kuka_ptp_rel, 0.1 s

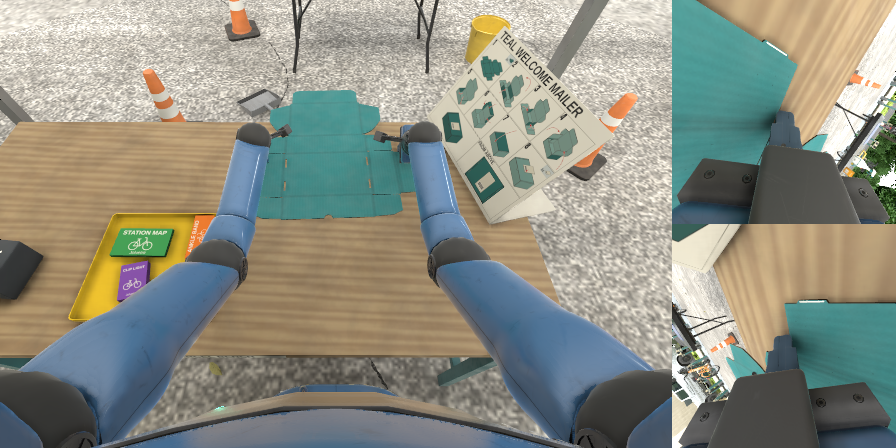R joints -2 39 55 -1 -54 92, 803 -194 817, 65 0 -76, -76 -1 -65, 0. L joints -3 39 56 -18 -58 118, 792 236 815, 61 23 -76, 71 27 65, 0. Torso joints 592. Base. Head 0 57. Camera 101 4 1504, 54 0 -84, 0 -100 0

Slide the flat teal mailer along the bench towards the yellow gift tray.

R: PTP_REL {A1 -0.02, A2 0.18, A3 -0.42, A4 -0.04, A5 0.18, A6 0.03}
R: GRIP(0.5)
L: PTP_REL {A1 0.03, A2 0.17, A3 -0.42, A4 0.00, A5 0.19, A6 0.04}
L: GRIP(0.4)
SET_base({forward -12.1, left -12.1, turn_left 0.02})
